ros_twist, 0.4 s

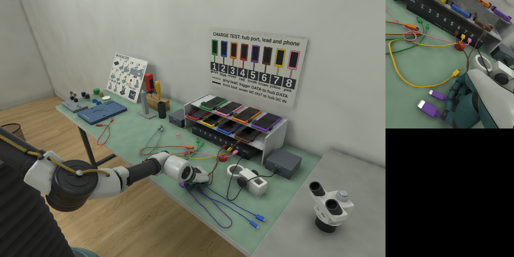R 379 -642 745, 9 15 -98, 85 -53 0, 0, tips 18 35 106, 20 50 108, 6 43 74, -10 40 66, -22 39 59. Base. Camera -268 -853 1442, 81 26 -52, 28 -96 -4

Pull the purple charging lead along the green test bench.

twist: {linear: {x: -0.001, y: 0.000, z: 0.003}, angular: {x: 0.00, y: 0.00, z: 0.00}}
gripper: {position: 0.000}
thumb: {thumb_x: 0.003, thumb_y: 0.025, thumb_z: -0.012}
index: {index_x: 0.004, index_y: -0.023, index_z: -0.015}
middle: {middle_x: 0.000, middle_y: 0.000, middle_z: -0.013}
ring: {ring_x: 0.000, ring_y: 0.000, ring_z: -0.012}
little: {little_x: 0.001, little_y: 0.003, little_z: -0.009}
cmd_vel: {linear: {x: 0.000, y: 0.000}, angular: {z: 0.000}}
